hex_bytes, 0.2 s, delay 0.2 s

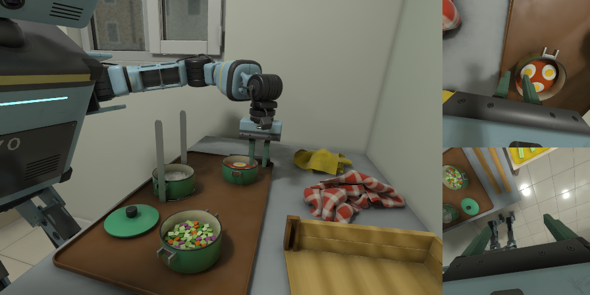R -317 -19 162, 0 100 0, -44 0 -90, 110. L 115 259 632, 0 100 0, -96 0 27, 26. Base. Camera 324, 1 33 94, 100 -3 0

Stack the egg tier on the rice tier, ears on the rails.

800800800800800800000808800809800800800C39800800800
